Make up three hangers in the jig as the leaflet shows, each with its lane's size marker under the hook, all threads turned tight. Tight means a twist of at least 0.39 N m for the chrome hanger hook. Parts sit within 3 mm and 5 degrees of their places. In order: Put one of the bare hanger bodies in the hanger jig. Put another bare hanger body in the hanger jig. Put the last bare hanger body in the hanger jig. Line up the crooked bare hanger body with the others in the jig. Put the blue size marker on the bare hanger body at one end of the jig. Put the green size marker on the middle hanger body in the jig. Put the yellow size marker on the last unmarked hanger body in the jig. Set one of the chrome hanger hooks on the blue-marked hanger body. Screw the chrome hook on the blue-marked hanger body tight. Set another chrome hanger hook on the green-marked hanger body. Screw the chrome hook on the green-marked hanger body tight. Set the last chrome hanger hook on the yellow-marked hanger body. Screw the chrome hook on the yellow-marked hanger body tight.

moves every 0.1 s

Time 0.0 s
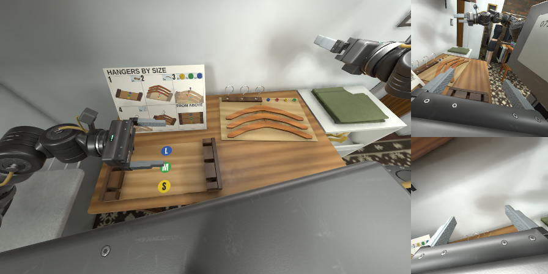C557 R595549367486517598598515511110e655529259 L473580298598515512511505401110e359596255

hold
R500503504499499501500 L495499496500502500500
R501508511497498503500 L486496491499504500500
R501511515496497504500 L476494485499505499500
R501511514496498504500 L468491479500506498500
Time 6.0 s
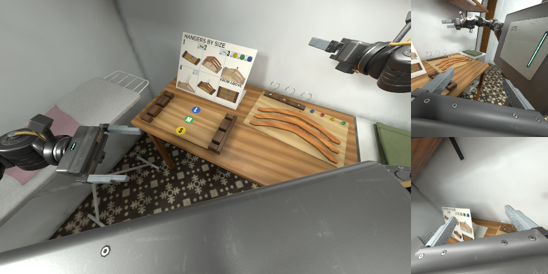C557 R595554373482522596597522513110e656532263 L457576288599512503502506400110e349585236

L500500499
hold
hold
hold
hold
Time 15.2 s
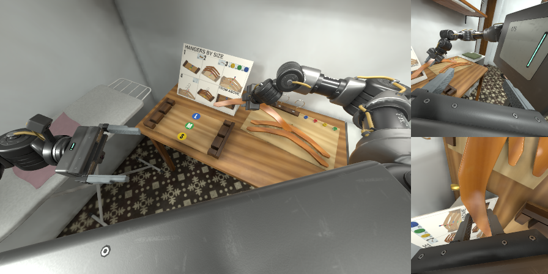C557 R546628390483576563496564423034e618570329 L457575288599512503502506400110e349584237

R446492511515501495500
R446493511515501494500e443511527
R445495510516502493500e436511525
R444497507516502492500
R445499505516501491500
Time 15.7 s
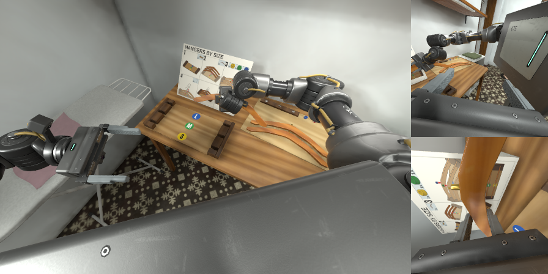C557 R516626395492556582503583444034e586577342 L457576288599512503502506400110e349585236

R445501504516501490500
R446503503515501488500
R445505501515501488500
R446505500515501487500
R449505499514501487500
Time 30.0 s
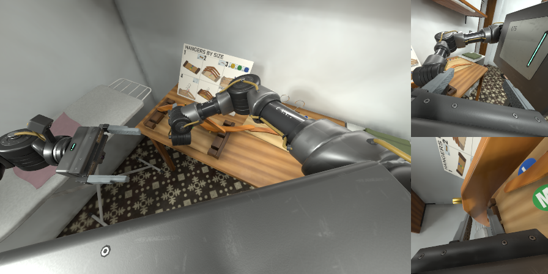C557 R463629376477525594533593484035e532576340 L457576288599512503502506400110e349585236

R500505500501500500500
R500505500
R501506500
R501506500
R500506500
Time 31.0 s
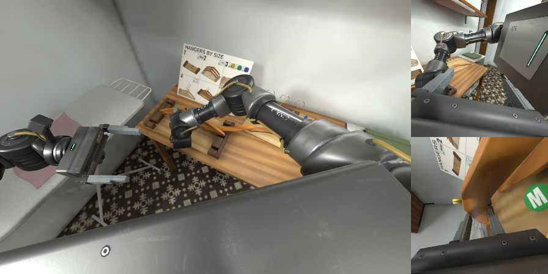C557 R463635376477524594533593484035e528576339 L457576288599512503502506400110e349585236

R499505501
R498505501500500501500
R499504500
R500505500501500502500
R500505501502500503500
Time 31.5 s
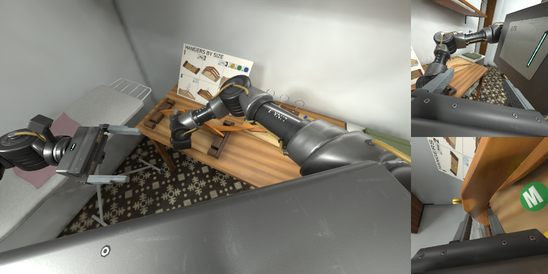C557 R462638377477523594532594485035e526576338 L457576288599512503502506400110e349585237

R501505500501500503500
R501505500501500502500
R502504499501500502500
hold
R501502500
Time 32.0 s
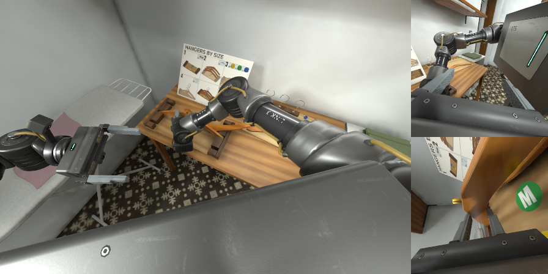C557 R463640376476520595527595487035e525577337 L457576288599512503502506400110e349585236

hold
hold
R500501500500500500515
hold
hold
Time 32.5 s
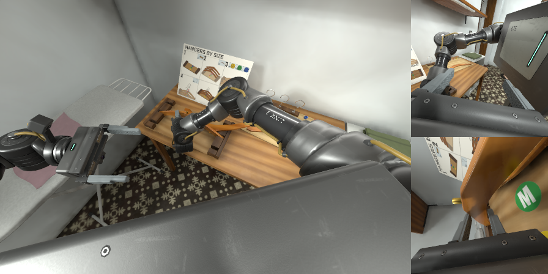C557 R463640376476520595527595487044e525577337 L457576288599512503502506400110e349585236

hold
hold
R500499500
hold
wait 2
R498499490
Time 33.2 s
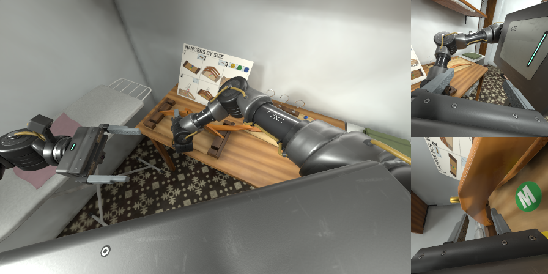C557 R463640376476520595527595487050e525577337 L457576288599512503502506400110e349585236

R496499480499500500500
R498499473498499500500
R501498473496499502495
R509498476492498504500
R517498481488497505500
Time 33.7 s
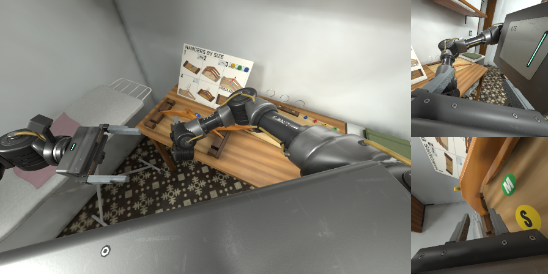C557 R465639363473529592524594478045e533586337 L457576288599512503502506400110e349585236

R523498484485496507500e542508508
R526499484484496508500e544506507
R528498483483496507500e549504506
R528498483483496507500e551502504
R530498484483496507500e551499503
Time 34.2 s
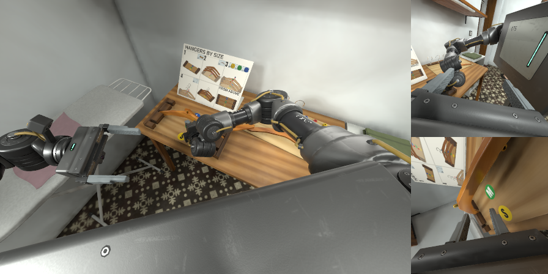C557 R479638354462550578515586452045e558589341 L457576288599512503502506400110e349584236

R532498485483497507500e550491504
R535498485482497507500e552472506
R538499485481497507500e560464505
R543498486481497506500e570472494
R548497487482497506500e578480481
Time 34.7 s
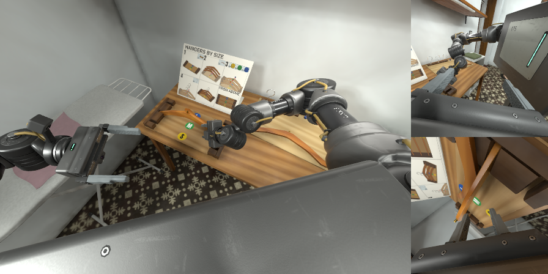C557 R500637347452567556509567427045e589579341 L457576288599512503502506400110e349585236

R551497490484497505500
R553497494485498504500
R554498499488499502500
R554500503490500501500
R554501507492501500500
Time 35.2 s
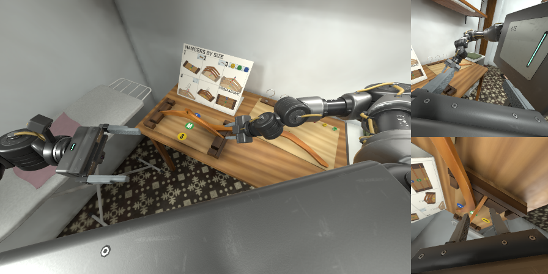C557 R528636346448576539508550414045e624569324 L457576288599512503502506400110e349585236

R555501509493501499500
R555502509494502500500
R554503510493503501500
R554503509492504503500
R554503508492504504500
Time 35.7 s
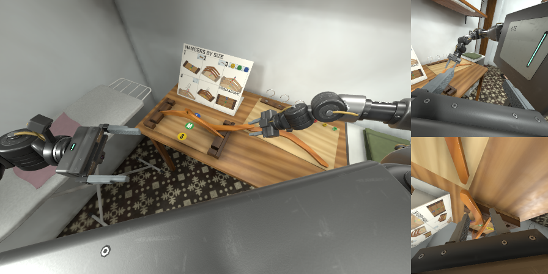C557 R557637351448579531502538408045e643561303 L457576288599512503502506400110e349585236

R554504508492505506500
R553505508491505507500
R554505508490506508500
R552505507490506508500
R552505507490506509500
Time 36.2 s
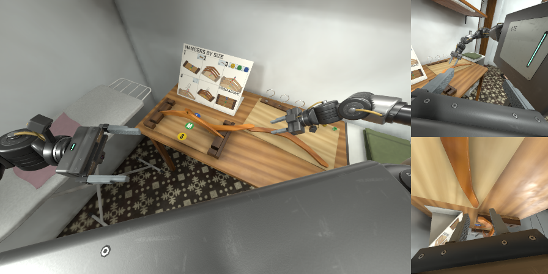C557 R585640355440576524489521403045e651556289 L457576288599512503502506400110e349585236

R552506507490507510500
R549506506490507511500
R544505506490507511500
R533504504492505508500
R521503503495503505500
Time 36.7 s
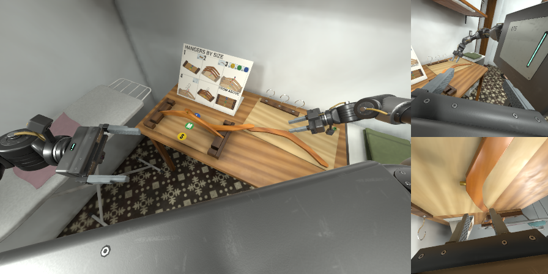C557 R608642358429568519476501403045e651557289 L457576288599512503502506400110e348584236

R510501501
hold
hold
hold
R496507501
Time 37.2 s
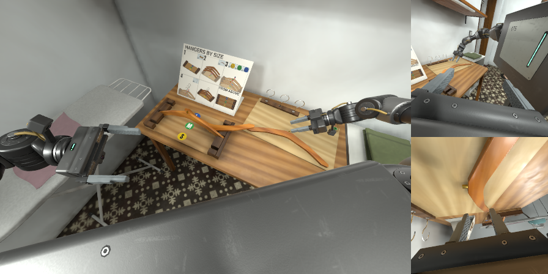C557 R609643359429568519475500403045e651558290 L457576288599512503502506400110e349585236

R493514502
R490519503
R488522503
R488522503500501500500
R489519503
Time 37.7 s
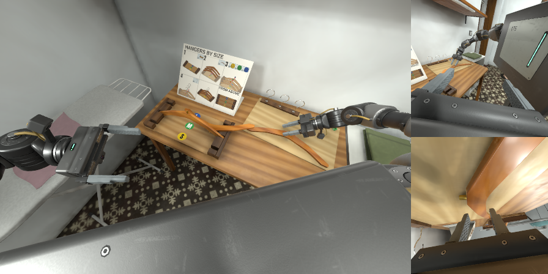C557 R604653360429568519475500403045e648563294 L457576288599512503502506400110e349585236

R491516502
R494512501500500500500
R497507501
hold
R500500500
R500499499500500500460
R500499500500500500460
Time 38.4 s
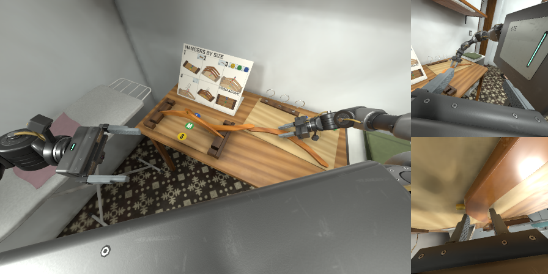C557 R601658361429568519475500403045e646566296 L457576288599512503502506400110e349585236

R500500500500500500460
hold
R500500500500500500490
R500500500500500500490
R500500500500500500490
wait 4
R500490500
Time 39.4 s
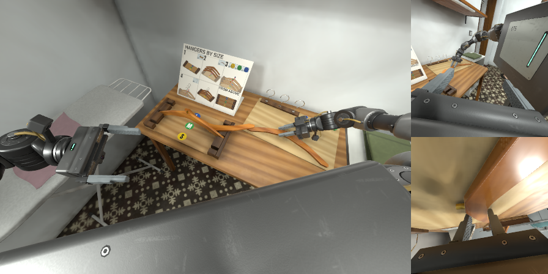C557 R601657361429568519475500403036e646566296 L457576288599512503502506400110e349585236

R499479500
R494469500502500499500
R487465500505501499500
R478468501509501499500
R469474501512502499500
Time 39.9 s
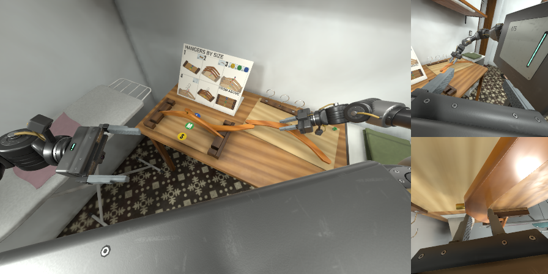C557 R594642361430567526473510404036e651559290 L457576288599512503502506400110e349585237

R460475502515502498500
R454475502518502498500
R451475501519501498500
R451476500519500498500
R450477498519499499500
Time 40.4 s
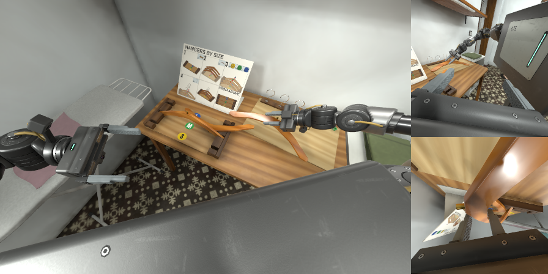C557 R570629362434557549472542413036e652557286 L457576288599512503502506400110e349585237

R449479497519498499500
R448480495519497499500
R448482494519495500500e489517522
R448485492518494500500
R448487492518493499500
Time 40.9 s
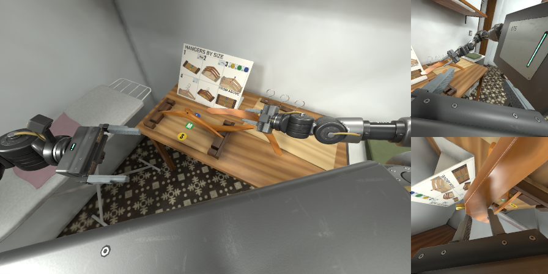C557 R542620358430539560479569431036e647565296 L457576288599512503502506400110e349585236

R448492492516494497500
R446495493515495495500
R445499495514498493500
R445501497513500491500
R445503498513502489500e445552528
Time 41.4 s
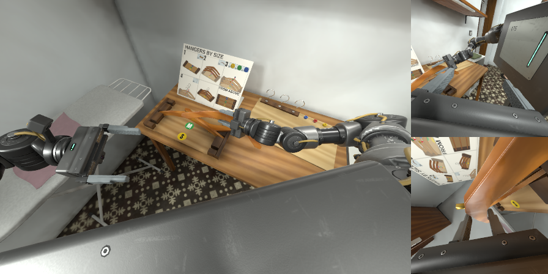C557 R513618355431531565493587451036e629586312 L457576288599512503502506400110e349585236

R446504499512504488500e436558521
R446506501512505488500e426567508
R446507502512506487500e414573493
R447507503511507487500e403571479
R447508503510508486500e395562468
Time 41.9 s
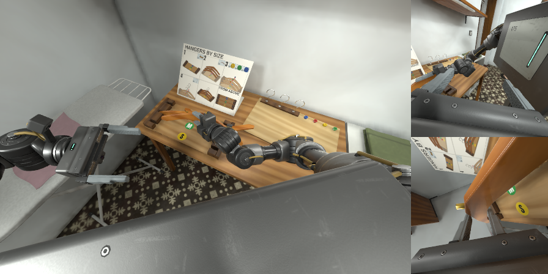C557 R484622356444531577510595470036e589619314 L457576288599512503502506400110e348584236

R448510503510509486500e394550456
R450510503510510486500e401536447
R454509503510510486500e411522445
R459508503509509487500e426507458
R470506503506507490500e450495483
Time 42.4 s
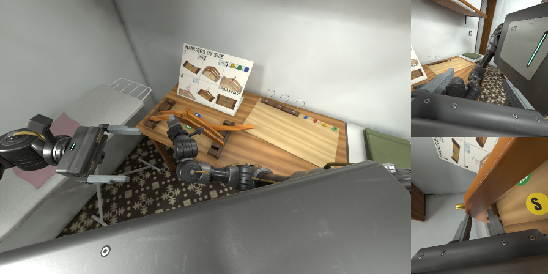C557 R460627357464529589530594482036e541635290 L457576288599512503502506400110e349585237

R479504502504505493500e470490502
R490501502
hold
R501500500501500500500
R501500500
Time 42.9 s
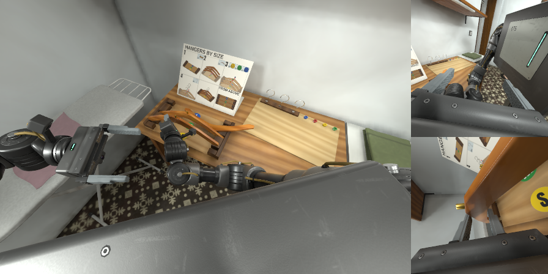C557 R456627357469527591533593484036e533633290 L457576288599512503502506400110e349585236

hold
hold
hold
R501501500
R501503499
R501505499
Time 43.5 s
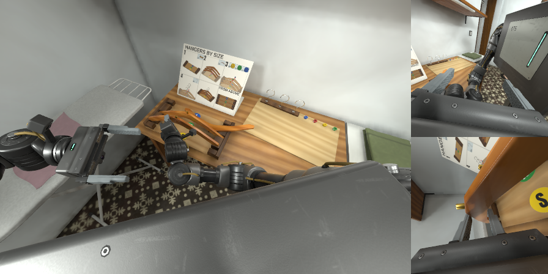C557 R456628357469527591533593484036e533633290 L457576288599512503502506400110e349585236

R500505500
R500505500
R500505499
R500506499
R500506500
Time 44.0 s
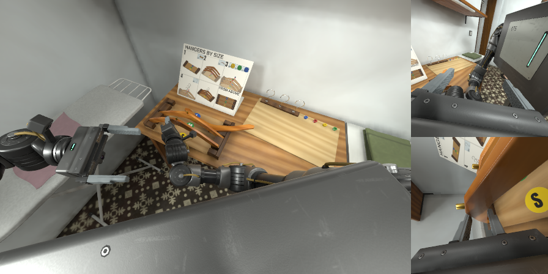C557 R456632357469527591533593484036e535634290 L457576288599512503502506400110e349585236

R500505500
R500505500
R500505500
R500505500e500502494
R499505500e500502494
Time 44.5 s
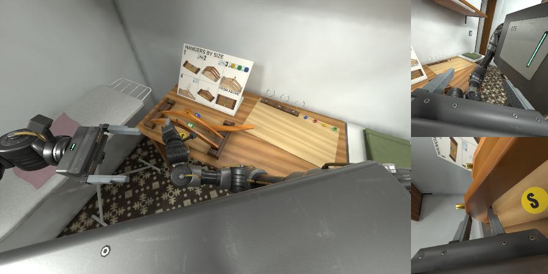C557 R456635357469527591533593484036e535634288 L457576288599512503502506400110e349585236

R498505501e500501498
R499505501501500501500e501501498
R500504500501500503500e503503495
R500505500501500503500e504504494
R501505500501500503500
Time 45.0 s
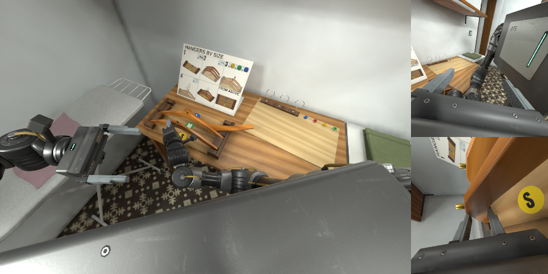C557 R456637358468525592530594485036e536636286 L457576288599512503502506400110e348585237

R501505499501500502500
R501505499501499501500
R502504499
hold
R501501500500500500500
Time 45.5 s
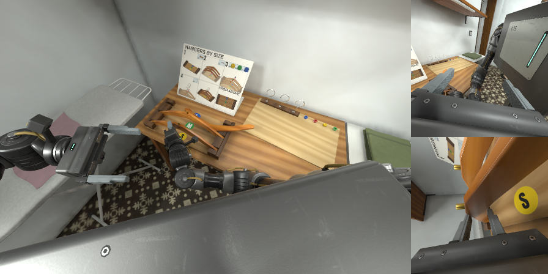C557 R456639357467523592528595486036e539637285 L457576288599512503502506400110e349585236

R500500500
hold
R500500500500500500514
hold
hold
hold
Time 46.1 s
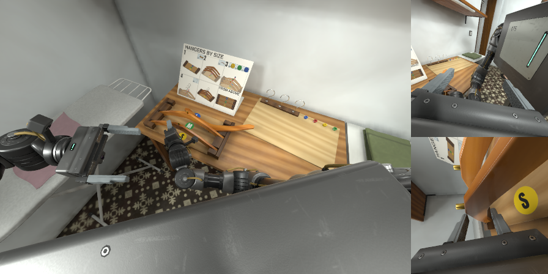C557 R456639357467523592528595486050e539637285 L457576288599512503502506400110e349585236

hold
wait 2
Re500496510
Re501493517
R500499498
R498499488
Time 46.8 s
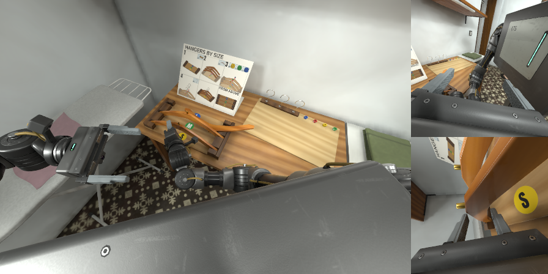C557 R456639356467523592528595486050e539635289 L457576288599512503502506400110e349585236

R497498478
R498497474
R504497474500500501486
R515497477499499502500e513510483
R526496480499498503500e527514475
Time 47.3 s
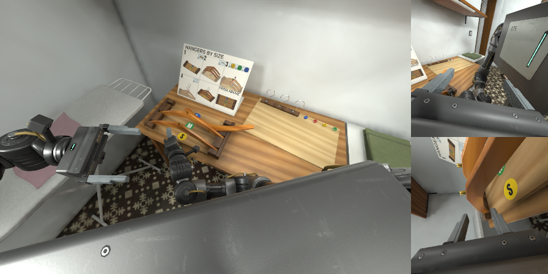C557 R460637343465523591526595486043e540638281 L457576288599512503502506400110e349584236

R537495480499497504500e539517463
R546493479500497504500e547515456
R550492478500497504500e552511464
R550493480501498505500
R552494484502499505500
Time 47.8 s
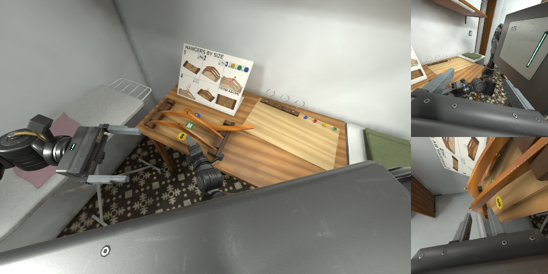C557 R484634333459521589519597486036e564645264 L457576288599512503502506400110e349585237

R553495488503500504500
R553496493504502503500
R553497500505503502500e554488500
R552499508505503501500e555483509
R552502515505502501500e557477514
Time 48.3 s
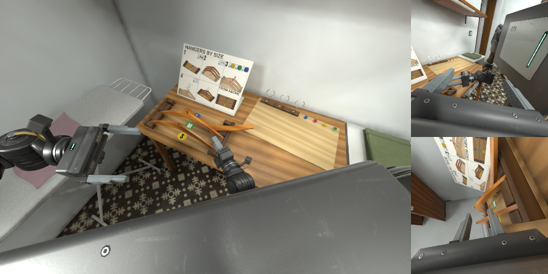C557 R512633332461513591515599492036e595639263 L457576288599512503502506400110e349585237

R551504518503500502500e559470519
R550506519501498502500e562462523
R550506521500495502500
R547507521499494502500
R544507520498494502500
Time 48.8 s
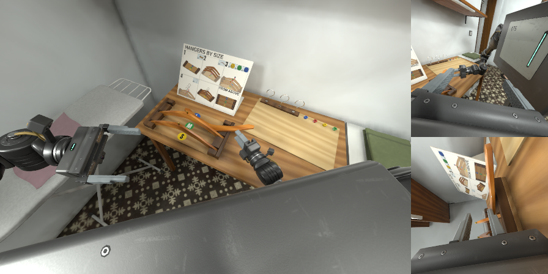C557 R538636343455510588512599494036e626617274 L457576288599512503502506400110e348585236

R537506517498494502500
R528504512499495502500
R517502507499497501500
R507501503
hold
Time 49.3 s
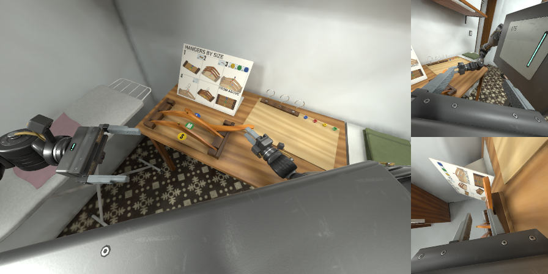C557 R549638348449511585510599493036e638602278 L457576288599512503502506400110e349585236

R500500500500500500500
hold
R499503501
R497509504501500500500
R495514508502500499500
R493517512503500499500
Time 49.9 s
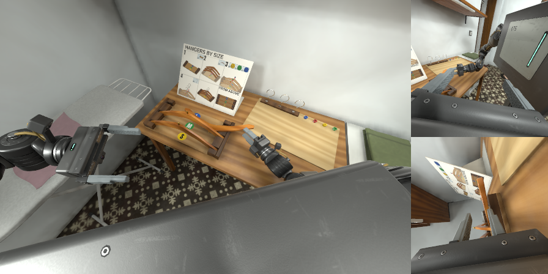C557 R547642350449510585511599495036e636605279 L457576288599512503502506400110e349585236

R492516514502500499500
R491511515501500499500
R492506515
R491503515e491505512
R491502515
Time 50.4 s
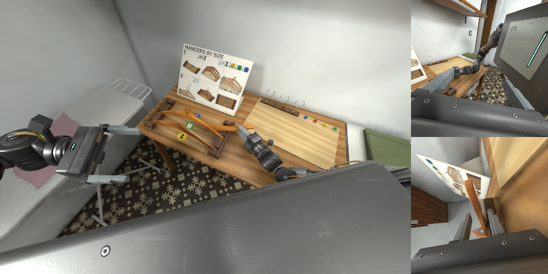C557 R542646358449508586512599497036e630611283 L457576288599512503502506400110e349585236

R492501514500500500500
R494501510
hold
hold
R500499500500500500464
hold
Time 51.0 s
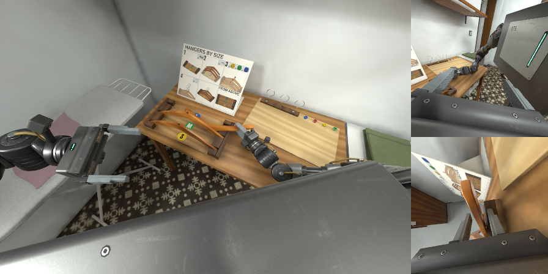C557 R540647362449509586512599497036e628612285 L457576288599512503502506400110e349585236

hold
hold
hold
hold
hold
hold
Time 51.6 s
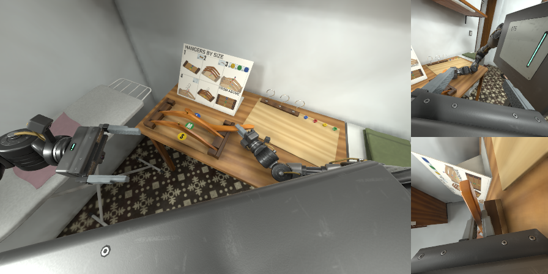C557 R540647362449508586512599497011e628612285 L457576288599512503502506400110e349585236

R503499506500499500500
R506498513500498501500
R507495517498497503500
R506493516496497505500
R502492511492498507500
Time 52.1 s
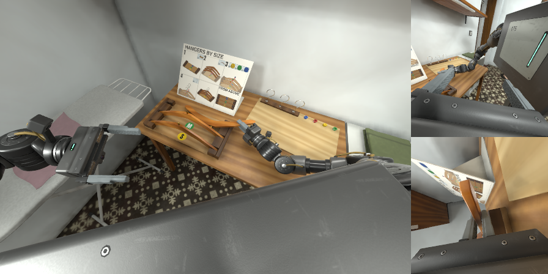C557 R543645369445510583507600493011e630608289 L457576288599512503502506400110e349585236

R499490507489500509500
R495488503486500510500
R494488501485500511500
R493490501485500511500
R492491501485501510500
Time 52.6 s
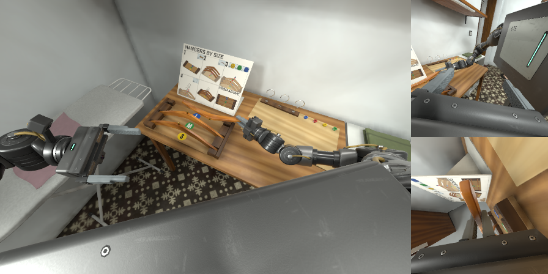C557 R540639370443521579489594468011e633601292 L457576288599512503502506400110e349585236

R491492501484501510500
R490493501484500510500
R489494501485500510500
R489495501484500509500
R488497502484501509500
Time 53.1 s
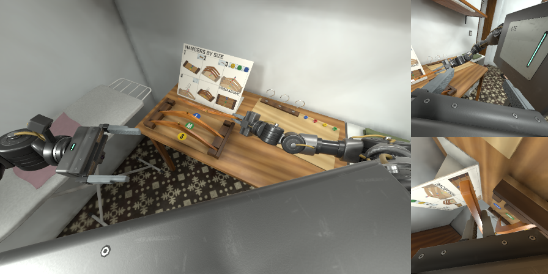C557 R534636371439534572474577442011e634596297 L457576288599512503502506400110e349585236

R487499503484501509500
R486500503485500509500
R487501503486500507500
R489501502489500505500
R492501501493500504500
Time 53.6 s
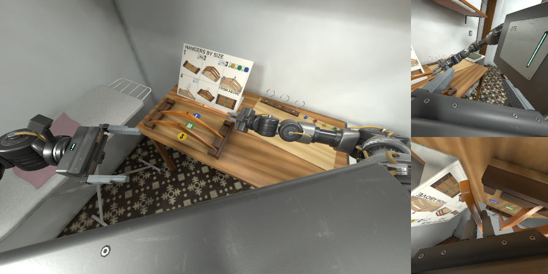C557 R528637372435543563465557426011e631594303 L457576288599512503502506400110e349585236

Re498497505
R499500500499500501500
hold
hold
R497500500498500502500
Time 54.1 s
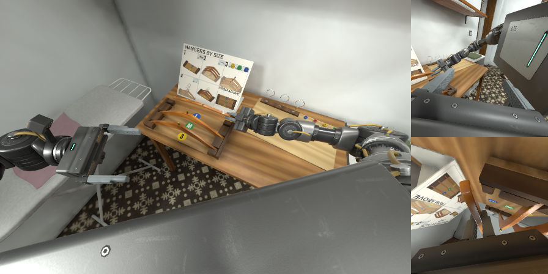C557 R527637372435543562465555424011e630593305 L457576288599512503502506400110e349585236

R494500500494500504500
R491501502490500505500
R488501503488500506500
R486502502486501507500
R485502502484501508500
